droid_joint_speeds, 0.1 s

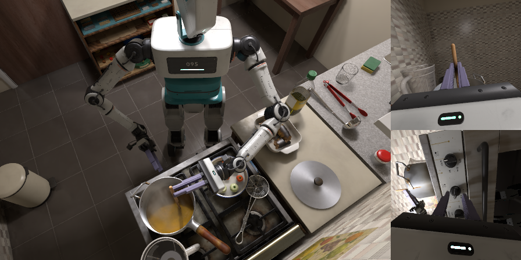R joints 31 52 -105 89 -97 -64 -101, 436 -185 795, 87 49 0, -15 26 -96, 40. L joints 62 26 -69 75 -4 22 -111, 643 -64 1131, 42 -89 16, -90 -43 0, 11. Torso joints 400. Base. Camera 864 13 1978, -48 0 -88, 1 100 -1

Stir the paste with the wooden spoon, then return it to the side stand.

[0.00, 0.00, 0.00, -0.01, 0.00, 0.00, 0.01, 0.69, 0.12, -0.39, -0.10, -0.35, -0.07, 0.15, 0.08, 1.00, 0.000, 0.000, 0.000, 0.00]
